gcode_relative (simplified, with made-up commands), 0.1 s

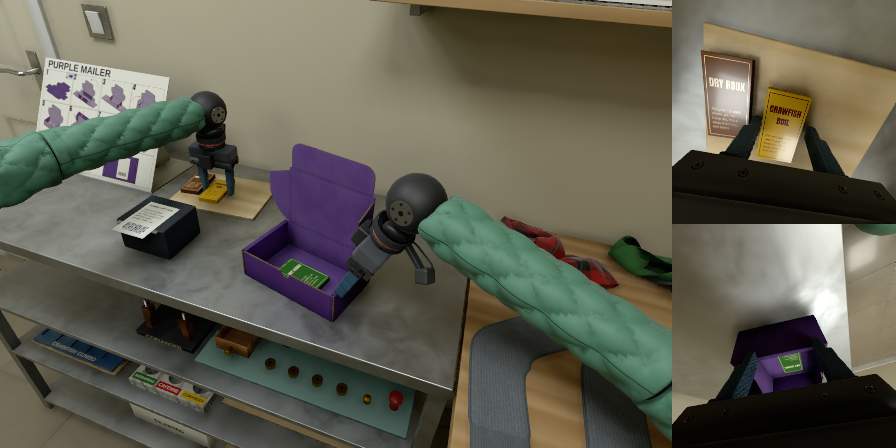R 763 -3 75, 10 41 -91, -97 23 0, 75. L 999 448 26, 0 0 -100, 10 -100 0, 60. Base. Camera 242 -136 563, 78 26 -57, 35 -94 5

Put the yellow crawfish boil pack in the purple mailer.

T1 G91 G1 X0.0 Y0.0 Z0.0 A0.0 B0.0 C0.0 S75.1
T2 G91 G1 X0.0 Y0.0 Z0.0 A0.0 B0.0 C0.0 S48.5
